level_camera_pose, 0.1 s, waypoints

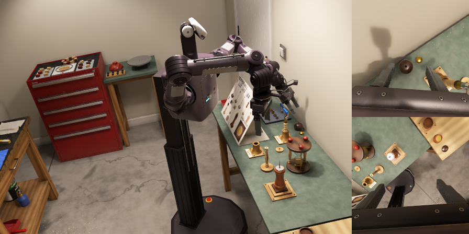R 233 769 1148, 0 100 0, -49 0 -87, 110. L 542 1072 1725, 45 85 -28, -52 0 -85, 66. Base. Camera 1222, -8 51 86, 99 16 0
R558692537500600500451500413110 L635768681545585472448500415066 B500500500

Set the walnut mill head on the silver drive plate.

L636783684551581471451499413066
